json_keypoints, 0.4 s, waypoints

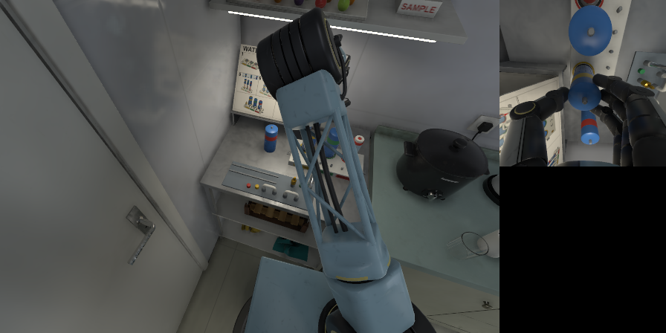R 784 136 979, 0 1 -100, -100 6 1, 50, tips 0 -35 175, 30 25 176, 0 39 179, -30 25 176. Base. Camera 11 222 1673, 57 15 -81, 25 -97 0
{"arm": {"points": [784.7, 135.4, 1099.1, 819.2, 134.1, 978.9, 748.9, 138.1, 979.3], "thumb": [0.0, -34.6, 175.2], "index": [30.3, 25.3, 176.1], "middle": [0.0, 39.1, 178.5], "ring": [-30.3, 24.6, 176.1]}, "base": [0.0, 0.0, 0.000]}

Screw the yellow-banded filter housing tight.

{"arm": {"points": [783.6, 136.2, 1099.0, 819.1, 134.4, 978.8, 746.7, 139.4, 979.3], "thumb": [0.0, -35.7, 175.3], "index": [30.3, 26.4, 176.1], "middle": [0.0, 40.2, 178.6], "ring": [-30.3, 25.7, 176.1]}}
